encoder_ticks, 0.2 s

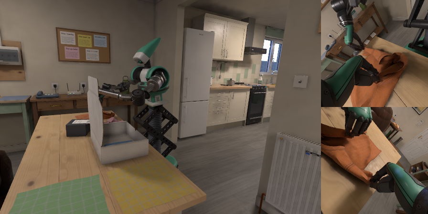R joints 40 57 -44 124 45 -66 30, 472 -155 835, -1 0 -100, 91 42 -1, 0, tips 16 41 125, 22 53 126, 7 52 126, -13 47 122, -28 49 109. L joints 66 32 -58 85 94 -82 -62, 498 58 847, 0 1 -100, 26 97 1, 0, tips 16 -40 126, 21 -53 126, 7 -51 127, -13 -47 122, -28 -49 110. Torso joints 219. Base. Camera 721 1510 1205, -46 -86 -21, -88 46 3
2504,2694,1545,3454,2558,1294,2384,0,16,41,125,22,53,126,7,52,126,-13,47,122,-28,49,109,2800,2413,1384,3012,3113,1120,1340,0,16,-40,126,21,-53,126,7,-51,127,-13,-47,122,-28,-49,110,219,0,0,2048

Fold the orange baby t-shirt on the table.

2504,2694,1546,3454,2558,1294,2384,0,20,81,103,18,29,115,5,40,119,-13,47,122,-28,49,109,2802,2414,1386,3013,3115,1117,1342,0,20,-81,103,19,-29,115,5,-37,119,-13,-47,122,-27,-49,109,219,0,0,2048
